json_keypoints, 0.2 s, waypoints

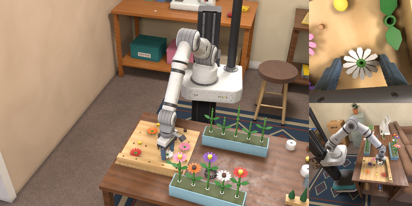R 629 -130 26, -2 0 -100, 92 -40 -2, 62. Base. Camera 1943 80 1279, -80 -16 -58, -18 98 -3
{"arm": {"points": [631.1, -130.7, 146.4, 591.2, -113.7, 27.1, 666.7, -146.8, 25.7]}, "base": [0.0, 0.0, 0.000]}

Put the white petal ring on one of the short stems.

{"arm": {"points": [631.3, -130.8, 144.5, 595.1, -115.4, 25.0, 664.7, -145.9, 24.1]}}
